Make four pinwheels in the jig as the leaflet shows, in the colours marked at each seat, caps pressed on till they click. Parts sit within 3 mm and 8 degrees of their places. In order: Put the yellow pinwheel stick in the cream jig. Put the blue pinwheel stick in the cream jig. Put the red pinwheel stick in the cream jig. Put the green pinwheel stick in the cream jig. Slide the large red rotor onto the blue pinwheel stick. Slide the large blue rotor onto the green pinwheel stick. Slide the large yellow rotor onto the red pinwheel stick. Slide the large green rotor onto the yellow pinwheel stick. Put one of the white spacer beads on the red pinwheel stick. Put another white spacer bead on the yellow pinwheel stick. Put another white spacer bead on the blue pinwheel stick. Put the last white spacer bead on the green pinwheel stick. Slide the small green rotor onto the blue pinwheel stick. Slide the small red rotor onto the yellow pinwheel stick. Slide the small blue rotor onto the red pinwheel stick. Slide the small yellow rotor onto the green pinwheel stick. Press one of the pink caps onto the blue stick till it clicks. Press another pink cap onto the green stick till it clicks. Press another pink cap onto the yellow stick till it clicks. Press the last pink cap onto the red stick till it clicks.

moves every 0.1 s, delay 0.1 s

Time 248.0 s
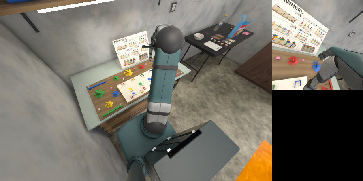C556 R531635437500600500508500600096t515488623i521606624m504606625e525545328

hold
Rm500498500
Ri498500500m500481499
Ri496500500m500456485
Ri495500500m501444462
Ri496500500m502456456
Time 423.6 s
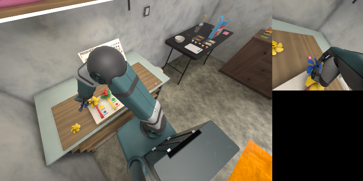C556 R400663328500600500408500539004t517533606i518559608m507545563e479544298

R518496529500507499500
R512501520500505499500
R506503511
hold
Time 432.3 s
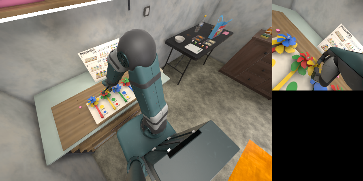C556 R442662361500600499432500574003t518533606i518559608m506545563e499537305

R527500534500510499500
R519501523500506499500
R511501513501503500500
hold
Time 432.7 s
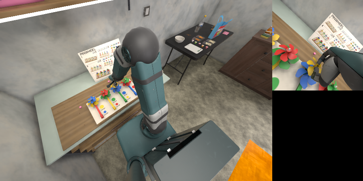C556 R451662373500600499442501581003t518533606i518559608m506545563e501538309

hold
hold
hold
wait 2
R500502500
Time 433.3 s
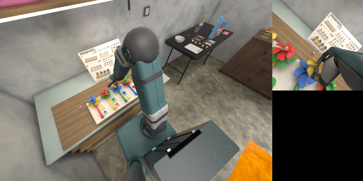C556 R451662374500600500442500582003t518533606i518559608m506545563e501538310

R500505500
R501511500
R501516500
R500516500
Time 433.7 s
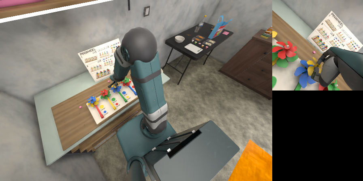C556 R452665374500600500442500582003t518533606i518559608m506545563e500539311

R500512500
R500507500t499504499i501494497
hold
hold
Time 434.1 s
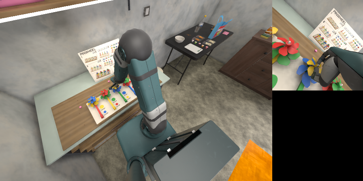C556 R452670374500600500442500582003t518533606i518559608m506545563e498542315

hold
Rt500502499i500497498
R500501500t501500500i500499500
Rt500498500i500502500
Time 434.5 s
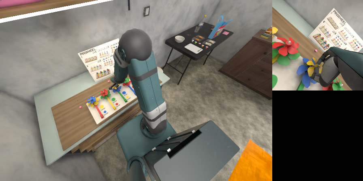C556 R451670374500600500442500582003t517533606i518559608m506545563e498542315

Rt500495502i500504500
Rt500495501i500505500
R500499501t500496500
R501494501
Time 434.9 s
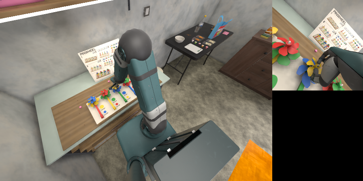C556 R451670374500600500442500582009t518529607i518563608m506545563e497542315

R501488504500501500500i500502500m500500501
R503486514500503500500m500499505
R505488527500505500500m500498507
R508498541500506500500t500501500m500498508
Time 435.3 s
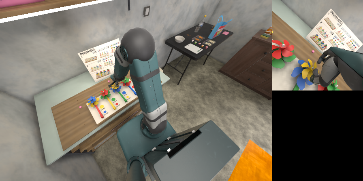C556 R452665378500600500444500583012t518528606i518566608m506544565e499540314

R510507550500508500500m500500506
R512512555500508500500i499500500m500501505
R512515555500507500500
R512520553501507500500
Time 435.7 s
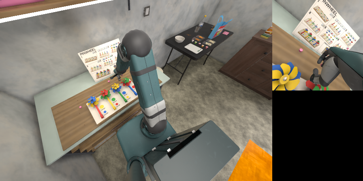C556 R456668398500600499454501589011t518528606i518566608m506543573e499546323

R512526550501506500500
R511531546501505500500
R510531541501504500500
R508525531501503500500
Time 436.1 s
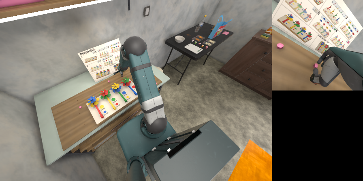C556 R459679418500600499461501592011t518529606i517566608m506544574e497558338

R505516520501502500500
R503507510
hold
hold
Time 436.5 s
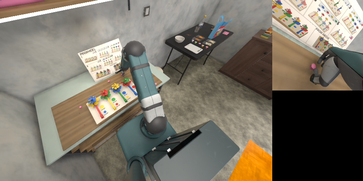C556 R461685425500600500463500593011t518529606i517566608m506544574e496566346

hold
hold
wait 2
R499502499
R497504499
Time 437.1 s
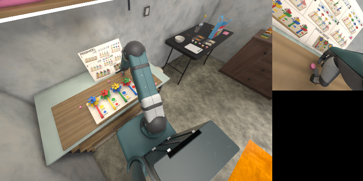C556 R461685425500600500463500593011t518529606i517566608m506544574e496566346

R496507499
R495508499500499500500
R497507499
R499505499t500505500i501495500
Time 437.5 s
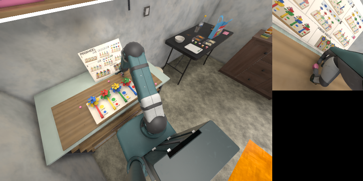C556 R460688425500600500462500593011t518529606i517566608m506544574e495567347

hold
R500502500t500504500i501495500
Rt500500499i500499500
Ri500498499m500500499
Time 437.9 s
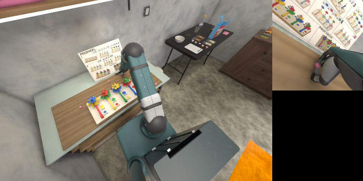C556 R460689425500600500462500593006t518532607i518562608m506544574e495568347

Rm500500497
R500499500t500502499i500496498
R500494500i500497499m500500497
R500489500m500500497
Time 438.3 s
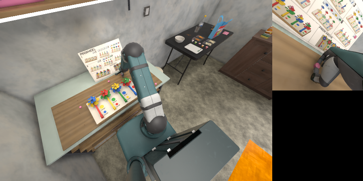C556 R460688425500600500462500593006t518531606i518561607m506544571e495568347

R500486500m500500497
R500486500m500500497
R500491499m500500497
hold
